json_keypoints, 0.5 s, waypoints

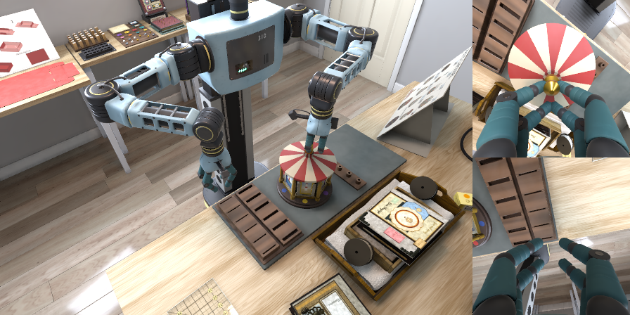R 385 -322 180, 0 0 -100, -15 -99 0, 22, tips 19 -19 131, 19 19 131, -19 19 131, -19 -19 131. L 469 -16 207, -1 0 -100, -58 81 0, 10, tips 19 13 130, 19 -13 130, -19 -4 130, -19 5 130. Base. Camera 932 -556 870, -62 34 -71, 54 84 -7
{"right": {"points": [385.2, -322.1, 299.9, 388.2, -301.0, 179.9, 381.8, -342.9, 179.9], "thumb": [18.7, -19.3, 131.0], "index": [18.6, 19.3, 131.0], "middle": [-18.6, 19.4, 131.1], "ring": [-18.6, -19.2, 130.7]}, "left": {"points": [470.1, -15.6, 326.9, 460.7, -3.3, 207.0, 478.2, -27.8, 206.9], "thumb": [18.8, 13.5, 129.7], "index": [18.6, -12.8, 129.7], "middle": [-18.6, -4.4, 129.9], "ring": [-18.6, 4.8, 129.7]}, "base": [0.0, 0.0, 0.000]}

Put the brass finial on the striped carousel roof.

{"right": {"points": [385.5, -321.9, 299.8, 388.4, -301.0, 179.8, 382.0, -342.9, 179.8], "index": [18.6, 19.8, 131.1], "middle": [-18.6, 19.5, 131.0], "ring": [-18.6, -19.5, 130.8]}, "left": {"points": [466.3, -11.0, 327.5, 446.3, 5.8, 207.5, 486.5, -28.0, 207.5], "thumb": [18.7, 25.4, 130.9], "index": [18.6, -24.9, 130.8], "middle": [-18.6, -19.3, 130.6], "ring": [-18.6, 20.0, 130.7]}, "base": [0.0, 0.1, 0.000]}
